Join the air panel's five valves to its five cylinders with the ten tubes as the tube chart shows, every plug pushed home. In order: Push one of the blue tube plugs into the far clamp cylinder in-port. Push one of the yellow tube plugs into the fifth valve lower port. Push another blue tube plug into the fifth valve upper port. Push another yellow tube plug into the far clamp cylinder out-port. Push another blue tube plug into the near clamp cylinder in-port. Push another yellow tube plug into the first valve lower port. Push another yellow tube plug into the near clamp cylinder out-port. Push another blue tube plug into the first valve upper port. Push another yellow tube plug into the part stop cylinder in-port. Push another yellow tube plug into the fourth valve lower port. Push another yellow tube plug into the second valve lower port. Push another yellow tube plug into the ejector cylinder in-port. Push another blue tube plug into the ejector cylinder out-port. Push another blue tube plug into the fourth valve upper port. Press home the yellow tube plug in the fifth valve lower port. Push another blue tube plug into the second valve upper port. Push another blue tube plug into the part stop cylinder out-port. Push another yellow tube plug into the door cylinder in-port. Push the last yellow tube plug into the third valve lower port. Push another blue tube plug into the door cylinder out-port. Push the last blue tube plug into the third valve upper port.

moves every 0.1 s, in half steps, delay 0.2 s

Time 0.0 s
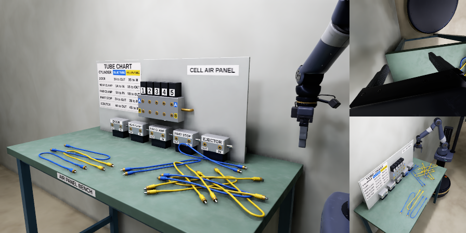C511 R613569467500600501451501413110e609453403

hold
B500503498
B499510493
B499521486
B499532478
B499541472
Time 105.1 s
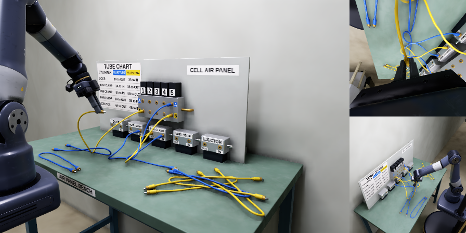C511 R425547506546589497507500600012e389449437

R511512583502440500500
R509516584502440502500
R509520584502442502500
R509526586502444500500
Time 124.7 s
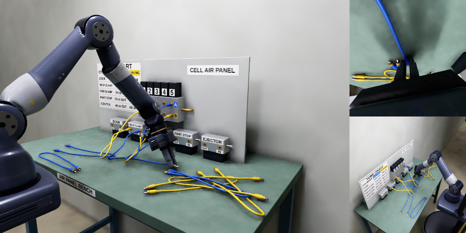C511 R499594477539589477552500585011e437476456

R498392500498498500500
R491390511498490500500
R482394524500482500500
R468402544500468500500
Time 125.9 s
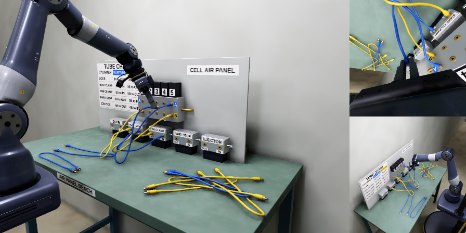C511 R479541507545589508482500598011e409453440

R440478581500442502500
R436478581500444502500
R436480581502450502500
R442484581502460500500
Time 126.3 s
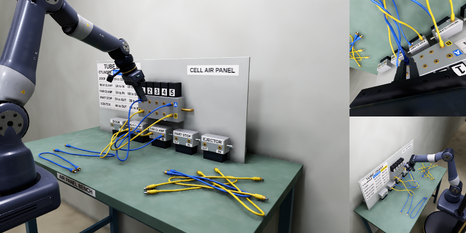C511 R465537525536589526442500581011e405452441

R450492576500472500500
R465506564500486502500
R484520554502494502500
R502532538
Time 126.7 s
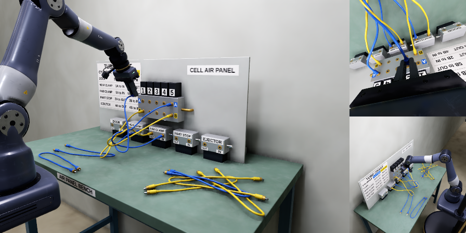C511 R453534542528589534422500563011e404455448

R511534523
R511526513
R509516507
R504506502
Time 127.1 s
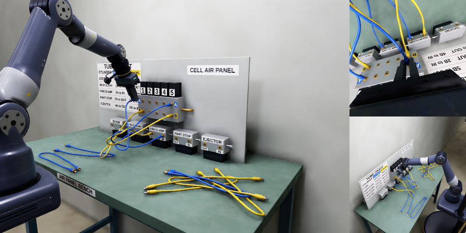C511 R454541550527589535421500562011e406460456

hold
R500498498
hold
hold
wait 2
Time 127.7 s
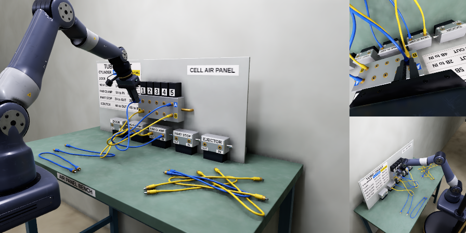C511 R455543551527589536421499562011e407461457

R502500502
R507500505502498498500
R511500509
R513500513504498498500
R514500515
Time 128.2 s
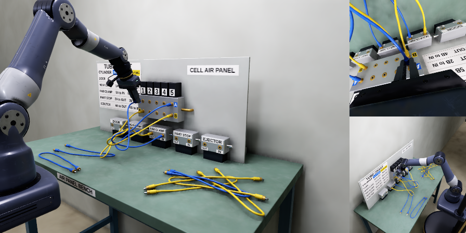C511 R456543553528589536421500561011e407462458

R511498513
R511496513
R512496515
R512496515
